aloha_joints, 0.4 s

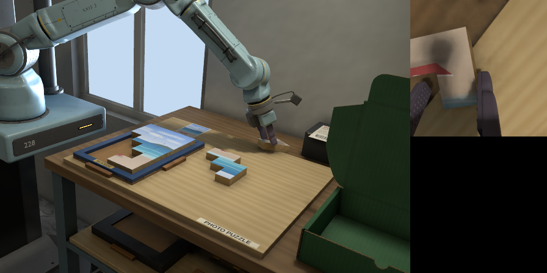R joints -37 58 -15 75 22 30 128, 677 349 52, 36 22 -91, 76 -63 15, 54. Torso joints 511. Base. Camera 1070 -578 456, -51 77 -38, 82 57 8
[-0.649, 1.005, -0.258, 1.309, 0.378, 0.517, 2.241, 0.75, 0.511, 0.000, 0.000, 0.000]

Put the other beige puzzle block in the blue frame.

[-0.651, 1.011, -0.255, 1.314, 0.385, 0.504, 2.242, 0.07, 0.511, 0.000, 0.000, 0.000]
